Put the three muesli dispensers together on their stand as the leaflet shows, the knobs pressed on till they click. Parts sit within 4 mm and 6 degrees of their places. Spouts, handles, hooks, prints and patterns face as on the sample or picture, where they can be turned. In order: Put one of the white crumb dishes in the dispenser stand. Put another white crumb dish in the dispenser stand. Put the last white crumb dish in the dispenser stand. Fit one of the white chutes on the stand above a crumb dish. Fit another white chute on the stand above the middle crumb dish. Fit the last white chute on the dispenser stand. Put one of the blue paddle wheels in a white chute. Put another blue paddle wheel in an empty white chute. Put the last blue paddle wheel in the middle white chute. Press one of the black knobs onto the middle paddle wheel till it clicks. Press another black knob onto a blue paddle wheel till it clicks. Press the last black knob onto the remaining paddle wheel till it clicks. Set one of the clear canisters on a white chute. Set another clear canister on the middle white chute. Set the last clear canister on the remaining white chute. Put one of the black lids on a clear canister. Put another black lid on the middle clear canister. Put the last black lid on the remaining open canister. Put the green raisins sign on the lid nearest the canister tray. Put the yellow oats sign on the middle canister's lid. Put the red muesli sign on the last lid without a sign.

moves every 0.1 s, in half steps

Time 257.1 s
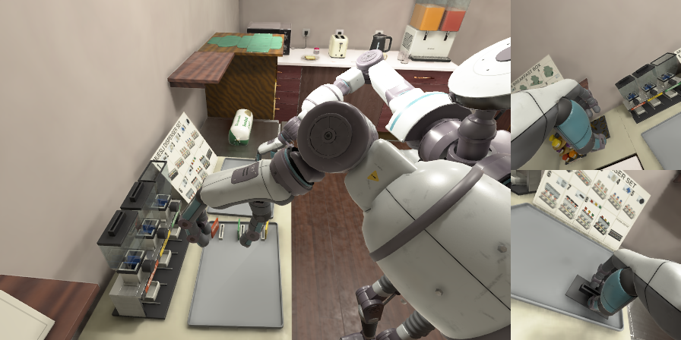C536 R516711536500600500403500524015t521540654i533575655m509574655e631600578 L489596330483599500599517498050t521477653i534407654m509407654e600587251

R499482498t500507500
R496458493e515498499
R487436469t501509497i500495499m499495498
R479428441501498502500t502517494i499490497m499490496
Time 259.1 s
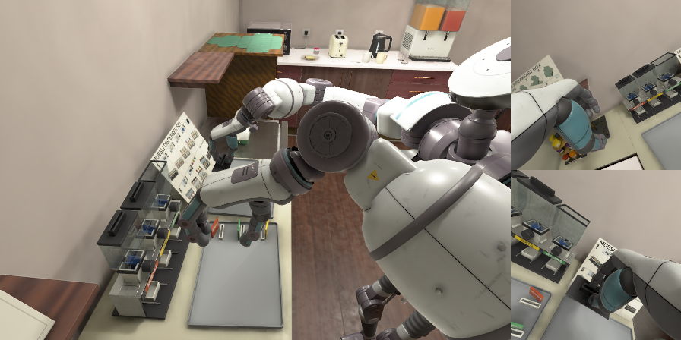C536 R470652468494600502401494513009t521544653i533574655m509573655e567623555 L489596330483599500599517498050t521477653i534407654m509407654e600587251

R432442427502496504500e415490433
R433442429501496502500
R433444429501496502500
R430444428502496504500
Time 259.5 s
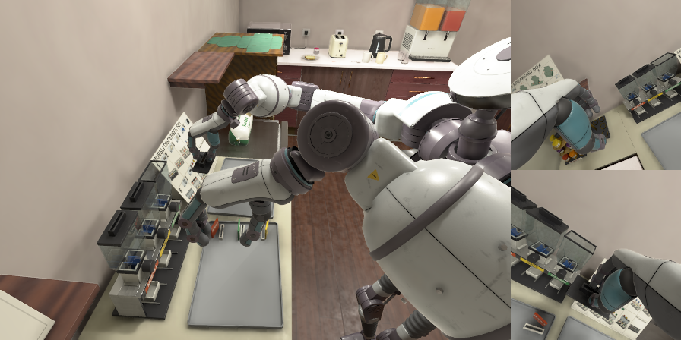C536 R456640453494600503401493510009t521544653i533574655m509573655e550621540 L489596330483599500599517498050t521477653i534407654m509407654e600586251

R428444429502496504500
R426446432502496504500
R417450441502496504500
R408458450500494504500
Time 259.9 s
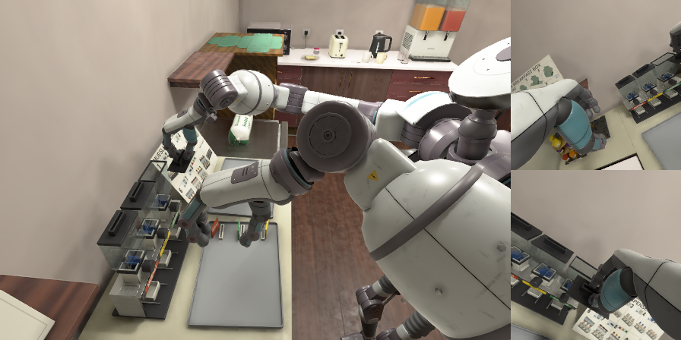C536 R440629439492600504401492507009t521544653i533574655m509573655e536616523 L489596330483599500599517498050t521477653i534407654m509407654e600587251

R399470468
R399488486500496504500
R425510497
R461530502
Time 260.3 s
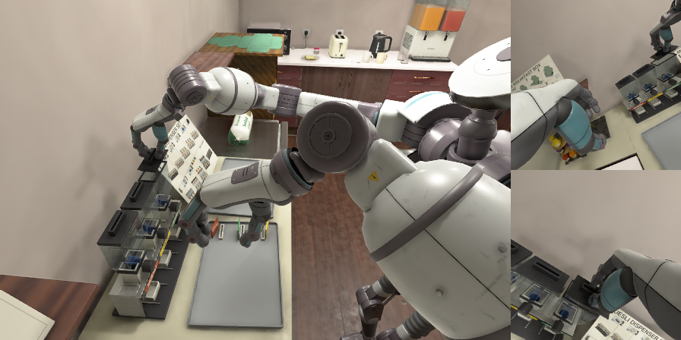C536 R421626434491600504400491504009t521544653i533574655m509573655e529613509 L488596329483599500599517498050t521477653i534407654m509407654e600587251

R487526504
hold
hold
hold
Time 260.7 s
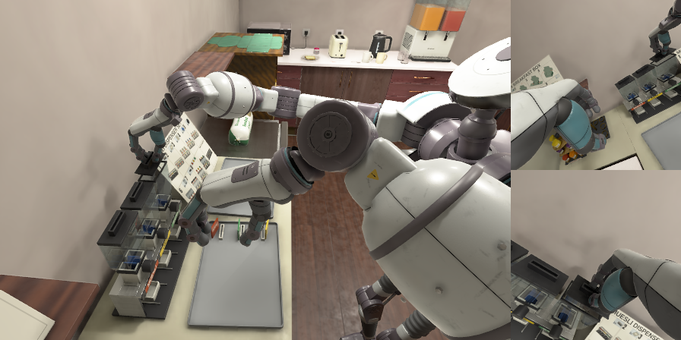C536 R419629435490599504401490504009t521544653i533574655m509573655e529614510 L489596330483599500599517498050t521477653i534407654m509407654e600586251

hold
hold
hold
hold
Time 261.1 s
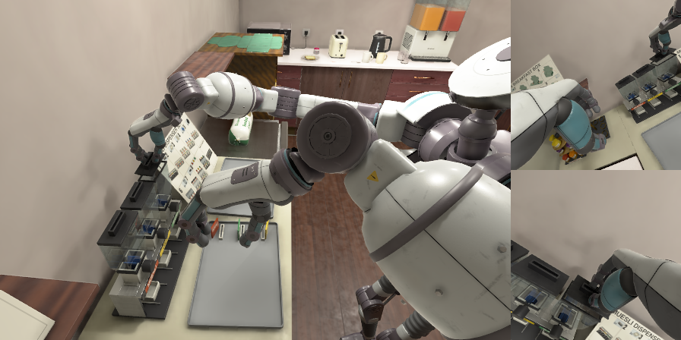C536 R419629435490599504401490504009t521544653i533574655m509573655e529614510 L488596330483599500599517498050t521477653i534407654m509407654e600587251

hold
hold
R502506499501498502500
R504512498500496504500
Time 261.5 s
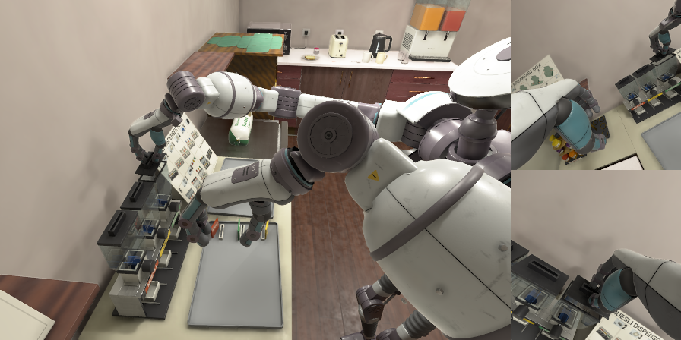C536 R420629435490599504401489504009t521544653i533574655m509573655e529615510 L489596330483599500599517498050t521477653i534407654m509407654e600587251

R506516499498496505500
R508512498497496504500
R507508496
R505504493497498499500t502523492i498487495
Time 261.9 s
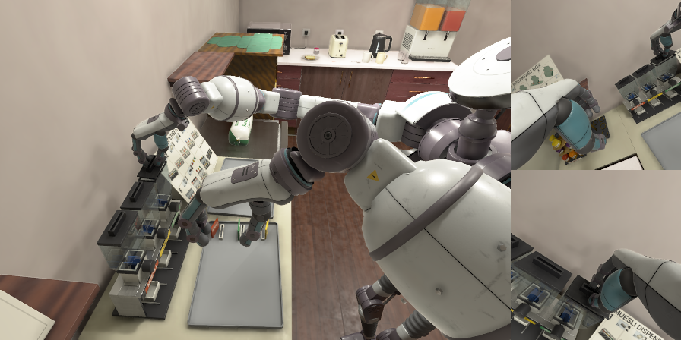C536 R421632434487599503401487501009t521544653i533574655m509573655e530617513 L489596330483599500599517498050t521477653i534407654m509407654e600587251

R502504495497500495500
R497504499496500491500
R495504503495500489500
R496506504495500489500
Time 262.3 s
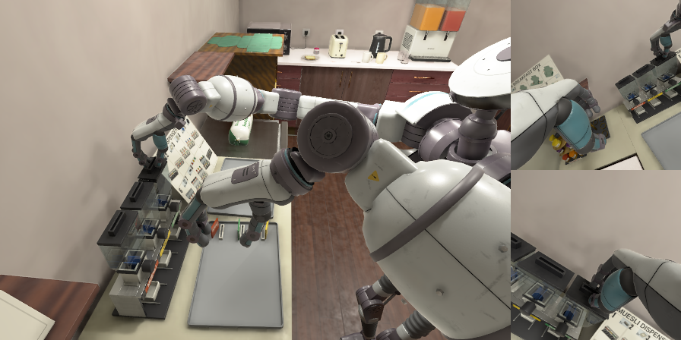C536 R421633433492600500400492501009t521544653i533573654m509573655e530617511 L489596329483599500599517498050t521477653i534407654m509407654e600587251

R496514504496500491500
R495520507497500495500
R496518504
R496512502499500498500
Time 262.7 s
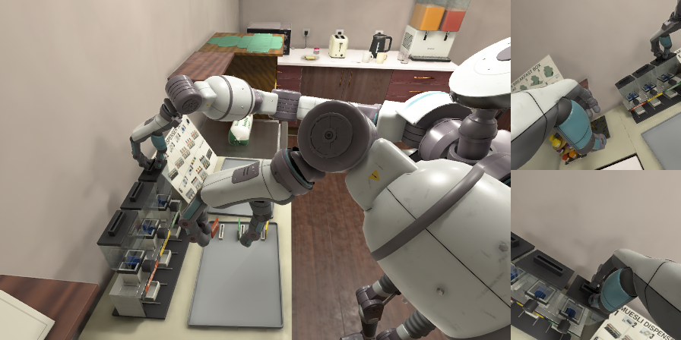C536 R420635434496600497400496502009t521544653i533573654m509573654e529617511 L489596330483599500599517498050t521477653i534407654m509407654e600587251

R498504501
R498500501
R498498501
hold
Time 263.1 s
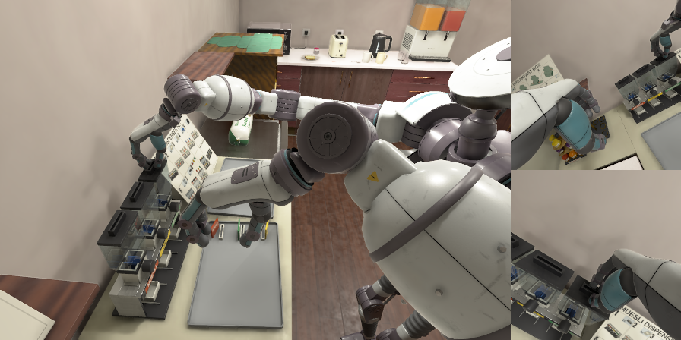C536 R420635434497600497400497502009t521544653i533573654m509573654e529617510 L488596330483599500599517498050t521477653i534407654m509407654e600587251

hold
hold
Rt501517494i499491497m500491496
Rt500506498i500497499m500497499
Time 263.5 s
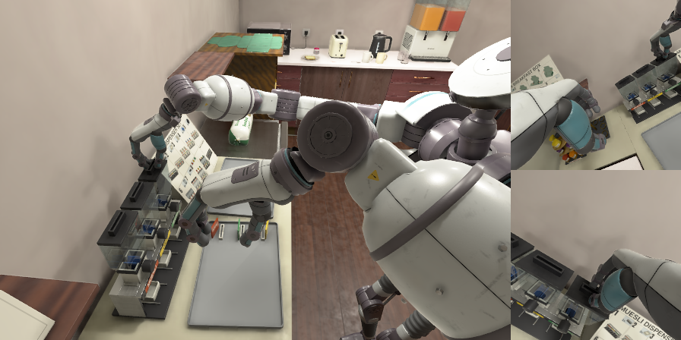C536 R420634434497600497400497502009t521544653i533573654m509573654e529617510 L489596330483599500599517498050t521477653i534407654m509407654e600587251

Rt500499500i500501500m500501500
hold
Ri500501500m500501500
Rt500500499i500501500m500501500
Rt500498500i500503500m500503500
Rt500492500i500507500m500507500
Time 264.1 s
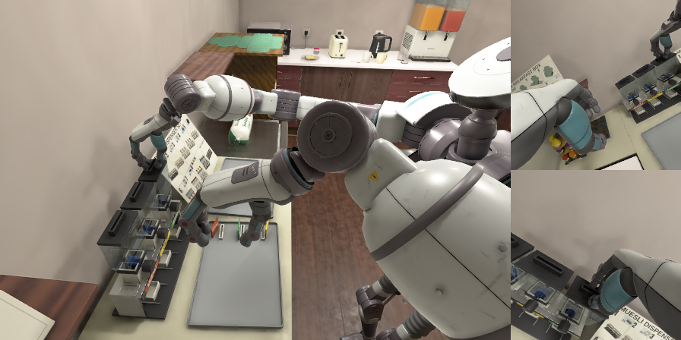C536 R420634434497600497400497502014t521541653i533576655m509576655e529617510 L489596330483599500599517498050t521477653i534407654m509407654e600587251

Rt500491500i500507500
Rt500494500
Ri500501500
hold
R500498500t501501500
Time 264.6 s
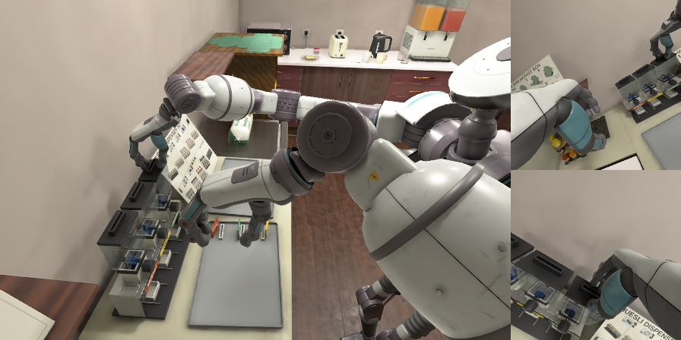C536 R420634434497600497400497502028t521533653i533582654m509582655e529617510 L489596330483599500599517498050t521477653i534407654m509407654e600587251

R500478500
R506456499
R536448495
R571460494
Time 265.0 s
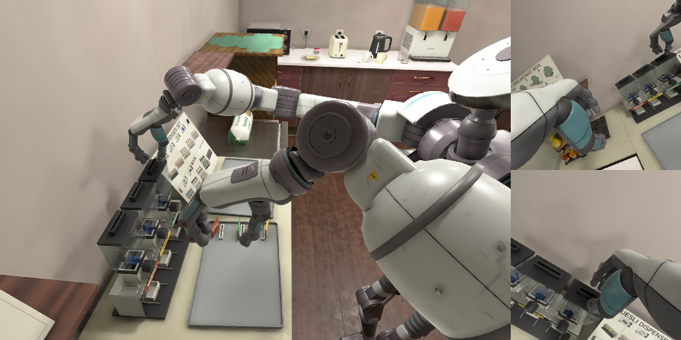C536 R422627434497600497400497502027t522534653i533582654m509582655e529614511 L488596330483599500599517498050t521477653i534407654m509407654e600586251

R597476494
R611492494502500499500
R615514494
R613530493
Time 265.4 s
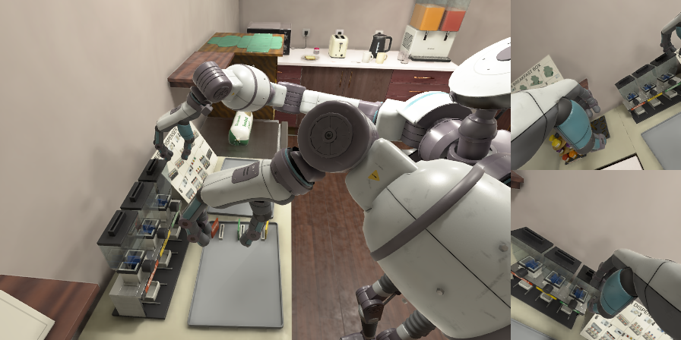C536 R441625433496600498400496502027t522534653i533582654m509582655e535615522 L489596330483599501599517498050t521477653i534407654m509407654e600587251

R601554496500500496500
R589574498502500495500
R573592503
R559602506
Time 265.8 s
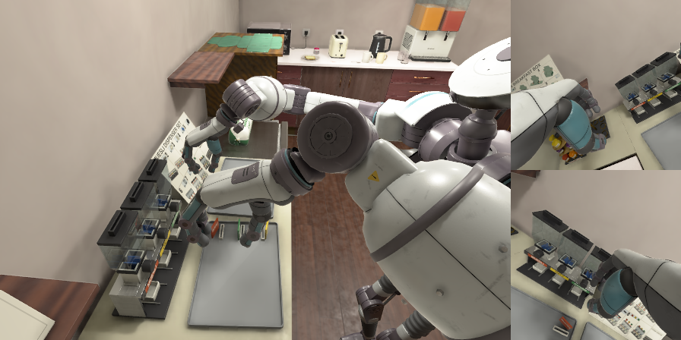C536 R462639432497600499400497502027t522534653i533582654m509582655e542621531 L489596330483599501599517498050t521477653i534407654m509407654e600587251

R550610506500500496500
R546612506
R544610507501500497500
R544610507
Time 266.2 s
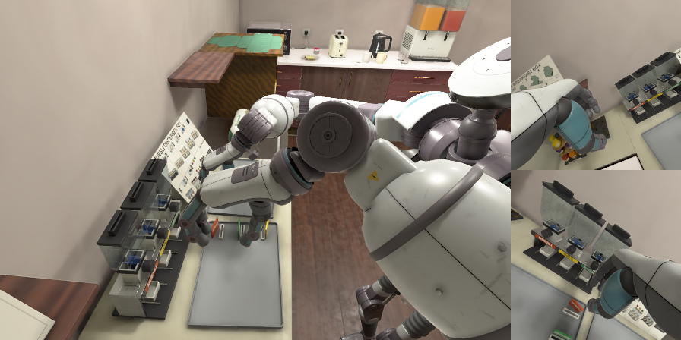C536 R472661434498600499400498502027t522534653i533582654m509582655e549630538 L489596330483599501599517498050t521477653i534407654m509407654e600587251

R546610506501500497500
R546608506
R544608507
R541604506
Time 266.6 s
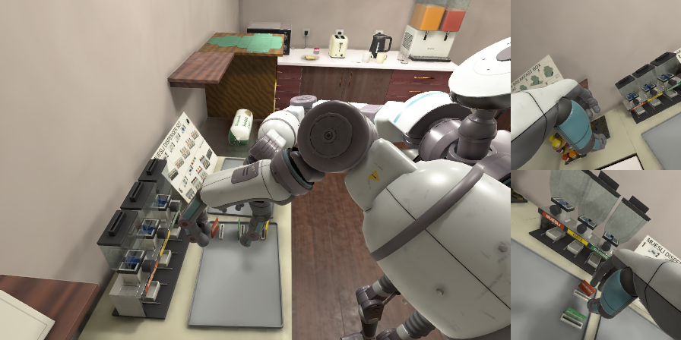C536 R482684435499600499400499502027t522534653i533582654m509582655e555638542 L489596330483599501599517498050t521477653i534407654m509407654e600587251

R529586504
R515560504
R504532500
R502512499502500499500
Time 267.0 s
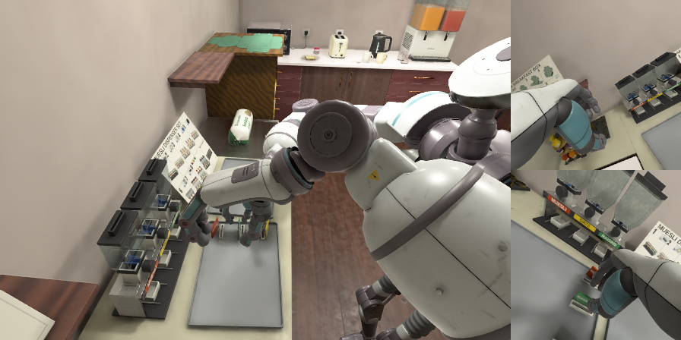C536 R486697436499600499400499502027t522534653i533582654m509582655e558643544 L489596330483599500599517498050t521477653i534407654m509407654e600587251

hold
hold
hold
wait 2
R503516501t500504500i500497500m500495499
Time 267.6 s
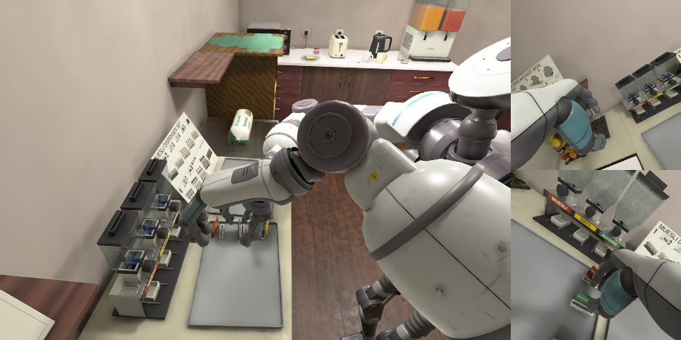C536 R486698436500600500400500502027t522534653i533582654m509582655e558643543 L489596330483599500599517498050t521477653i534407654m509407654e600587251

R506534499500498500500t500505500i500496500m500494499
R504544500t500505500i500495500
R501536502t500505500i500495500m500495500
R501524502t500504500i500495500m500496500
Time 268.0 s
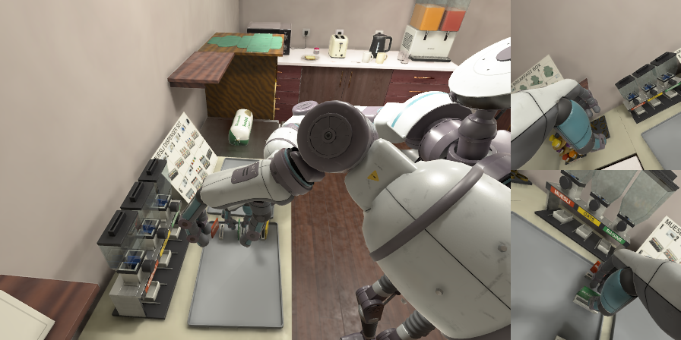C536 R487705436500600500400500501016t522540653i533577655m509576654e559645543 L489596330483599500599517498050t521477653i534407654m509407654e600587251

Rt500504500i500495500m500496500
Rt500504500i500495500m500495500
Rt499505500i500495500m500496500
Rt499505500i500495500m500495500
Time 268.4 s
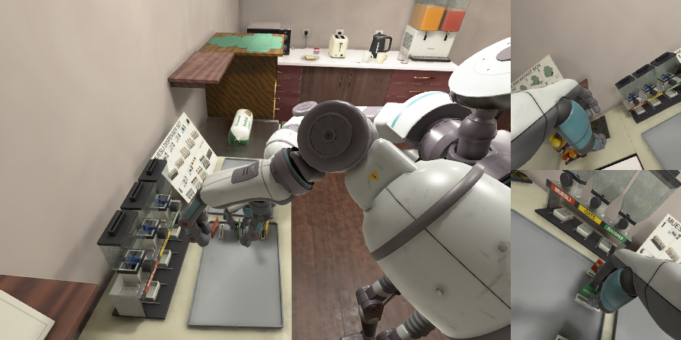C536 R487706436500600500400500501005t522545653i533571655m509570654e559646543 L489596330483599500599517498050t521477653i534407654m509407654e600587251

Rt500505500i500495500m500495500
Rt500501500i500499500m500499500
Rt501513495i499494497m499495497
R500498500t503526489i497489495m499490494
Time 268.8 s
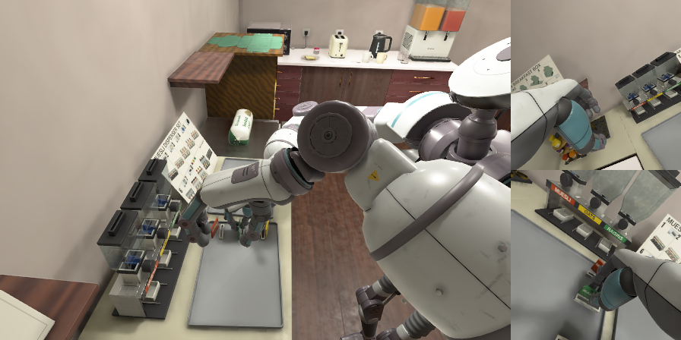C536 R487706436500600500400500501002t521546654i534568655m509568655e559646543 L489596330483599500599517498050t521477653i534407654m509407654e600587251

R500478500t504535484i497484493m498485492
R497454499t504533485m499485492
R491428500i497483493
R481412498499500503500i496484493
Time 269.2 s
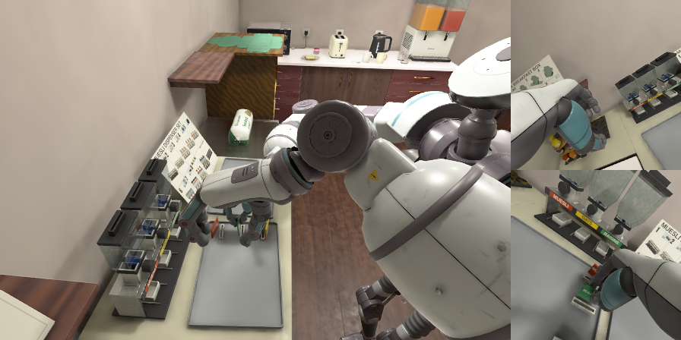C536 R486698436499600500400499501000t522549653i534567654m510568654e558643544 L489596330483599500599517498050t521477653i534407654m509407654e600587251

R463402498501500506500
R447406497503500510500
R436406498502502513500
R434406497502502513500
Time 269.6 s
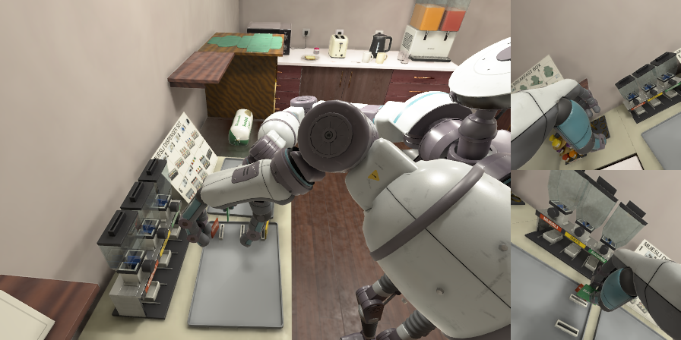C536 R476678436493600501400493501000t522549653i534567654m511568654e554637541 L489596330483599500599517498050t521477653i534407654m509407654e600587251

R436404497502502513500
R438406497503502514500
R438406497503500514500
R437406496503500514500
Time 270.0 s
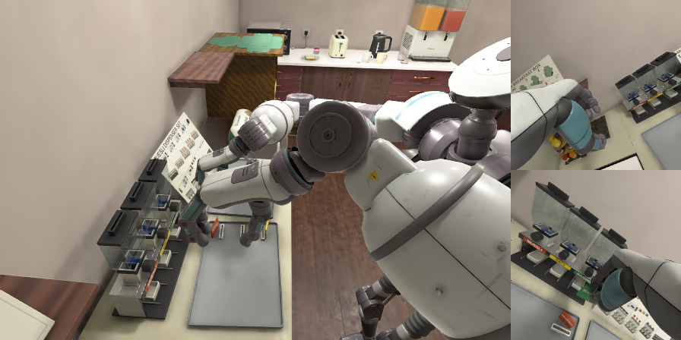C536 R462658435484599502401484502000t522549653i534567654m511568654e548631536 L489596330483599500599517498050t521477653i534407654m509407654e600587251

R437408496503502514500
R436408494503502514500
R436408497502502513500
R433408496503500514500t505532485m497484491
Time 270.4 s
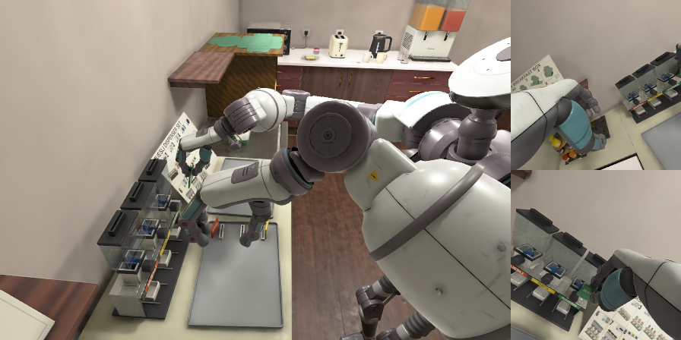C536 R449639434475597504403475503000t522549653i534567654m511568654e541625530 L489596330483599500599517498050t521477653i534407654m509407654e600587251

R429414497503500514500
R425418497503502514500
R418428501503502514500
R418442501503500514500
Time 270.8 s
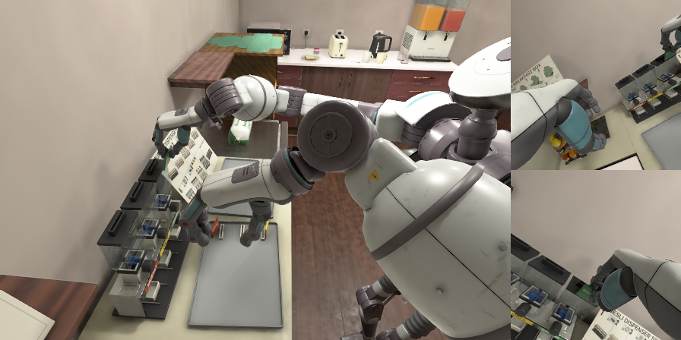C536 R433621434467594506406467503000t523549653i534568654m512567654e535618522 L489596330483599500599517498050t521477653i534407654m509407654e600587251

R437478500501500511500
R462510501
R486520503500500504500
hold
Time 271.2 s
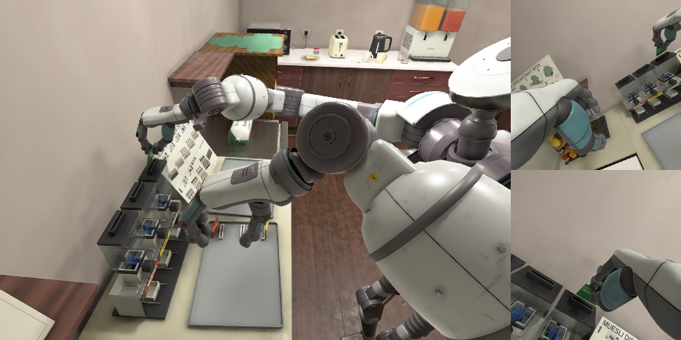C536 R423620434463593507407463503000t523549653i534568654m512567654e533618518 L488596329483599500599517498050t521477653i534407654m509407654e600587251

hold
hold
hold
R499502498
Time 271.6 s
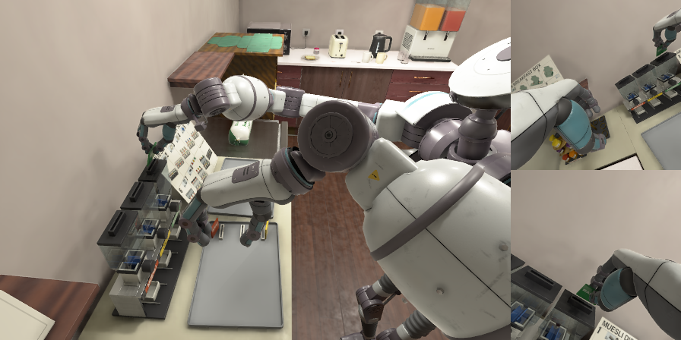C536 R424620434462592507408462503000t523549653i534568654m512567654e534618519 L489596330483599500599517498050t521477653i534407654m509407654e600587251

hold
hold
Ri497485494m495483491
hold
R500502500
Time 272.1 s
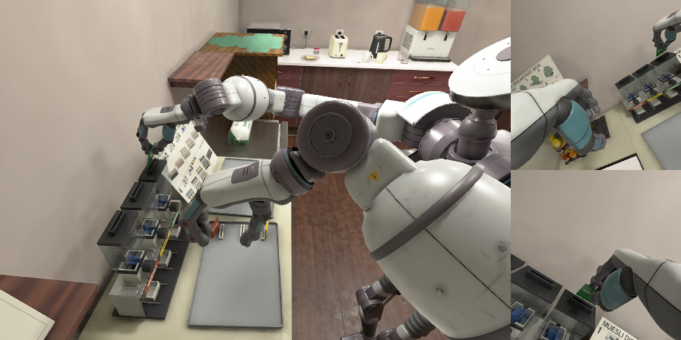C536 R424620434462592507408462503000t523549653i535568654m513567654e534618519 L489596330483599500599517498050t521477653i534407654m509407654e600587251

R501508502501498502500
R504514503502498504500
R505516502503496505500
R504514500
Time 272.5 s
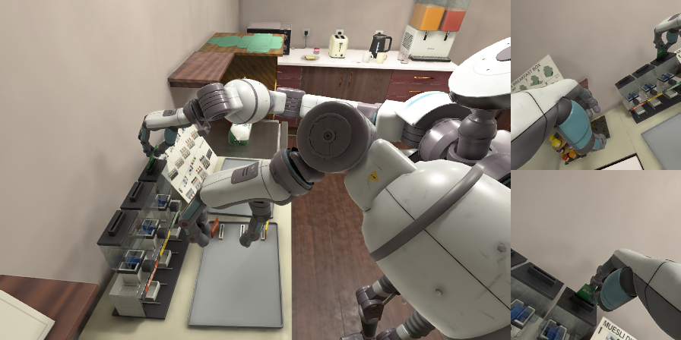C536 R424623434459591507409459500000t523549653i535568654m512567654e535619521 L489596330483599500599517498050t521477653i534407654m509407654e600587251

R505510497501498502500
R505504493
R501500493499500494500
R493498499498500483500
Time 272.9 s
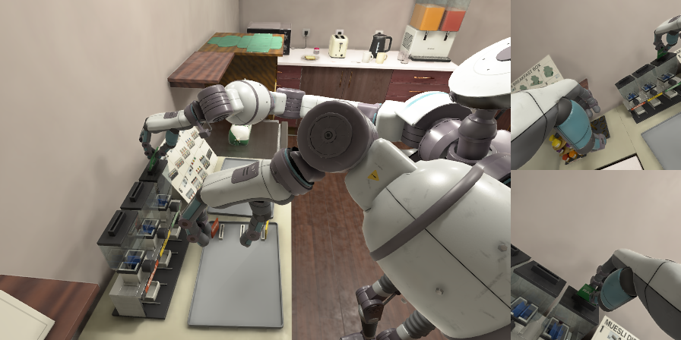C536 R425624433462592507408462500000t523549653i535568654m512567654e535620521 L489596330483599500599517498050t521477653i534407654m509407654e600587251

R486498503496502475500
R483498502495502471500
R481500503494502470500
R481500503495500469500m495482490
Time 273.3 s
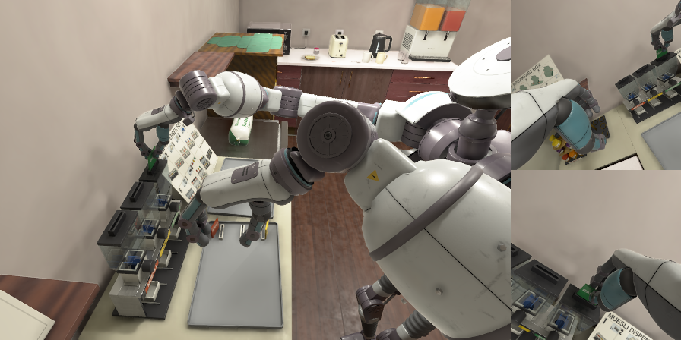C536 R422624434481598504402481502000t523549653i535568654m512567654e531616514 L489596330483599500599517498050t521477653i534407654m509407654e600587251

R484504504495500471500
R486506503495500478500
R489512505497500486500t506532485m501486492
R495518503
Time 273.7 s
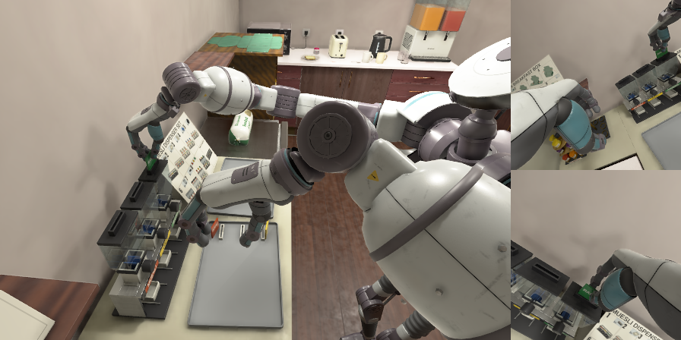C536 R420626434496600501400496502000t522549653i534568655m505567654e528613508 L489596330483599500599517498050t521477653i534407654m509407654e600587251

R497516504
Rt504532485
hold
hold
Rt503524490i497488495m501488494
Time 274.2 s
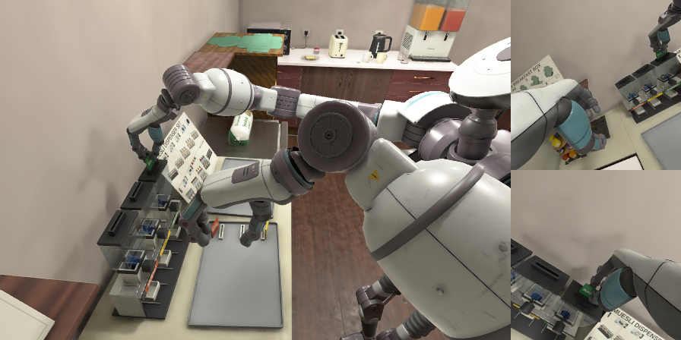C536 R420627434496600501400496502000t523549653i534568655m506567654e528614508 L489596330483599500599517498050t521477653i534407654m509407654e600587251

Rt501508497i499496498m501496498
Rt500499500i500501500m500501500
hold
Ri500501500m499501500
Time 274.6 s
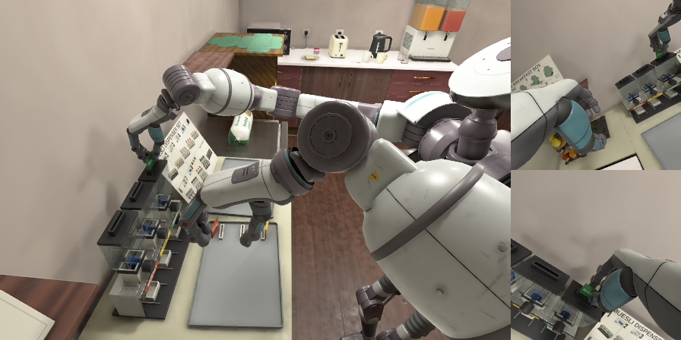C536 R420627434496600501400496502003t523546653i535570655m506569654e528614508 L489596330483599500599517498050t521477653i534407654m509407654e600587251

Rt500500499i500501500m499501500
Rt500498500i500503500m499503500
Rt500493500i500508500m500508500
Rt499488500i499510499m502511500
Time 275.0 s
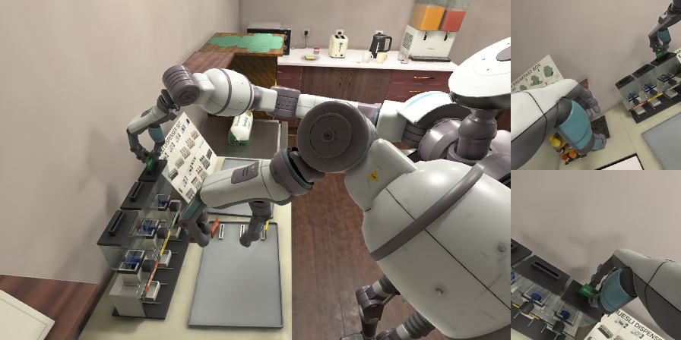C536 R420627435496600501400496502011t522543653i535575655m505574654e528614508 L489596330483599500599517498050t521477653i534407654m509407654e600587251

Ri499509500m503510500
Rt499494500
Rm502502500
R500496500
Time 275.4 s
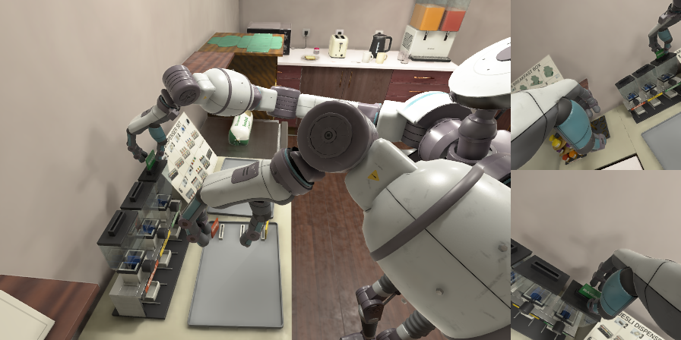C536 R420627434496600501400496502027t521534653i534582655m509582654e528614508 L489596330483599500599517498050t521477653i534407654m509407654e600587251

R500478500
R506458499
R532450497500502500500
R566458494
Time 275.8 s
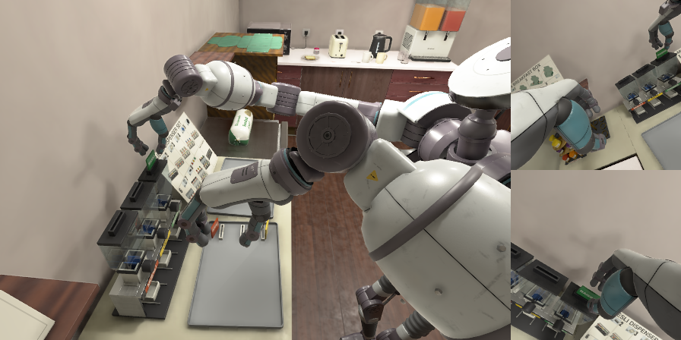C536 R424620434496600502400496503027t521535653i534582655m509582654e528611508 L488596329483599501599517498050t521477653i534407654m509407654e600587251

R595474493500502500500
R608492493499504498500
R614510494
R613522493501504497500
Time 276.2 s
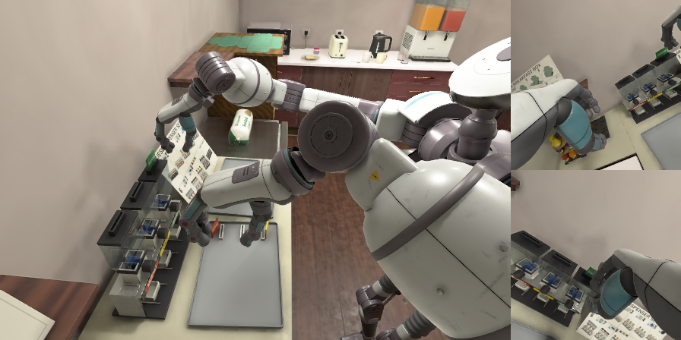C536 R446618433495600501400495505027t521534653i534582655m509582654e533611518 L489596330483599501599517498050t521477653i534407654m509407654e600587251

R606540494500504496500
R601556496500504496500
R592572501500504496500
R584582503
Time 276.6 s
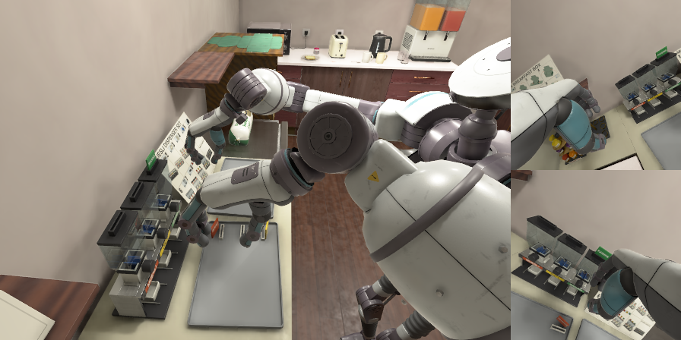C536 R466630433496600501400495508027t521534653i534582655m509582654e539616528 L489596329483599501599517498050t521477653i534407654m509407654e600587251

R576592504500502496500
R570596505500504496500
R568596506498504496500
R567594504498504496500
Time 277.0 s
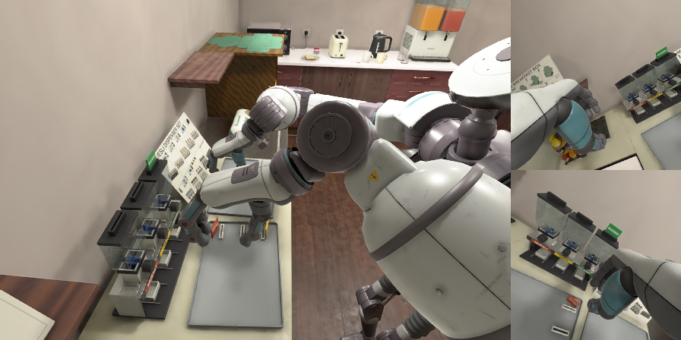C536 R480649434497600501401497511027t521535653i534582655m509582654e546624536 L489596330483599501599517498050t521477653i534407654m509407654e600587251

R570594505
R570594505500502496500
R568592506500504496500
R566592507
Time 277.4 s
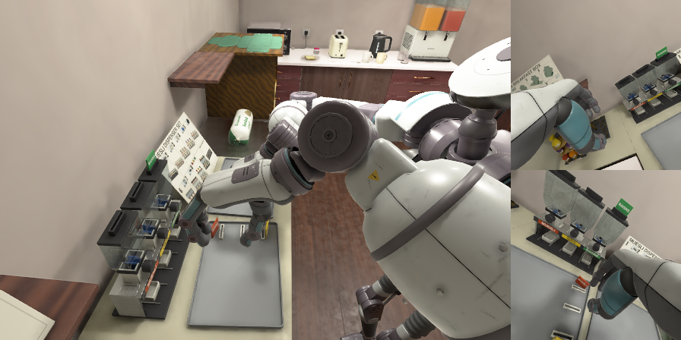C536 R495668435499600500401499513027t521535653i534582655m509582654e553632542 L489596330483599501599517498050t521477653i534407654m509407654e600587251

R567594504499502498500
R568594506499504498500
R567592504
R563588504499502498500
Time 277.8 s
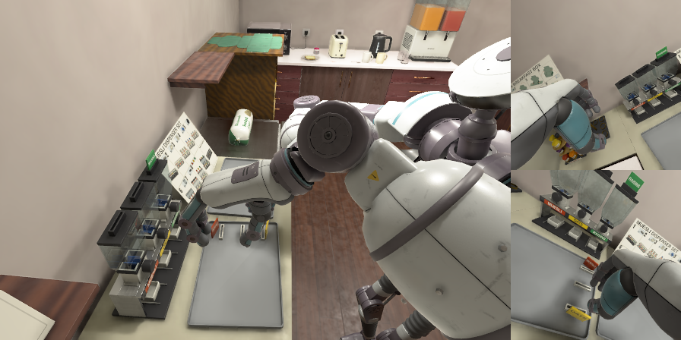C536 R509688436499600500401499515027t521535653i534582655m509582654e559639546 L489596330483599501599517498050t521477653i534407654m509407654e600587251

R544574503499502498500
R523556502
R507530501
hold
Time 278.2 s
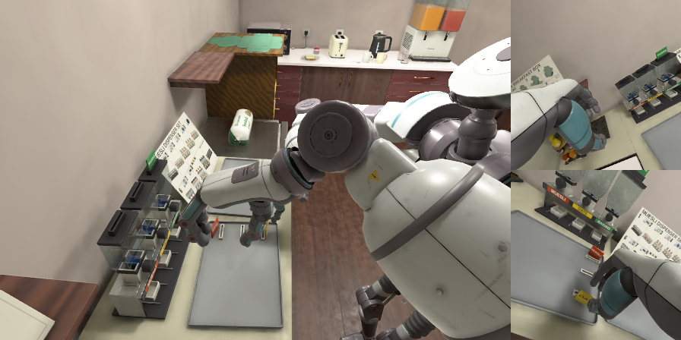C536 R513697437500600500401500516027t521534653i534582655m509582654e563644547 L489596330483599500599517498050t521477653i534407654m509407654e600587251

hold
hold
hold
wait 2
R501518502t500503500i500496500m500497500
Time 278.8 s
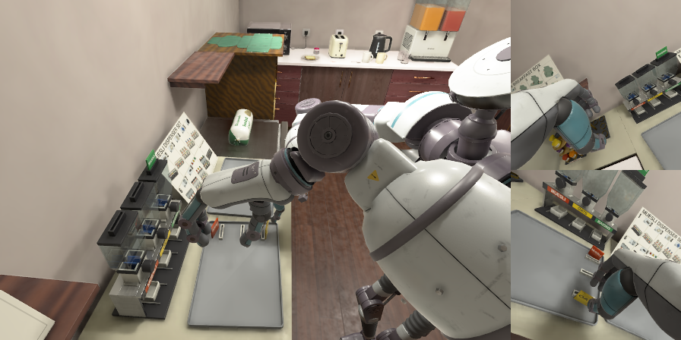C536 R513697437500600500401500516027t521535653i534582655m509582654e563644547 L489596330483599500599517498050t521477653i534407654m509407654e600587251

R502534504t500504500i500495500m500496500
R502544504503500501500i500495500m500496500
R499538503t500503500i500495500m500496500
R500524500500500500500t500503500i500495500m500496500
